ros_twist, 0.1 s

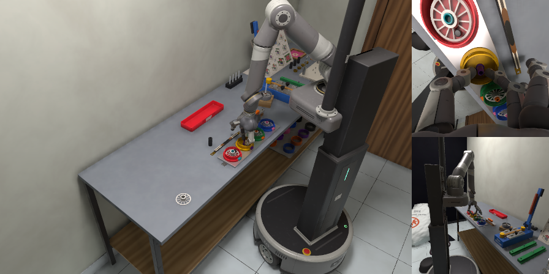R 257 321 854, 8 -2 -100, 97 -21 8, 18, tips 0 -21 176, 30 103 172, 0 20 178, -30 107 170. Base. Camera -777 1211 1949, 66 -41 -62, -53 -85 0

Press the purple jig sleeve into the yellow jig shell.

twist: {linear: {x: 0.000, y: 0.000, z: 0.060}, angular: {x: 0.00, y: 0.00, z: 0.00}}
gripper: {position: 0.019}
thumb: {thumb_x: 0.000, thumb_y: 0.000, thumb_z: 0.000}
index: {index_x: 0.000, index_y: 0.040, index_z: -0.038}
middle: {middle_x: 0.000, middle_y: 0.000, middle_z: 0.000}
ring: {ring_x: 0.000, ring_y: 0.043, ring_z: -0.042}
cmd_vel: {linear: {x: 0.000, y: 0.000}, angular: {z: 0.00}}
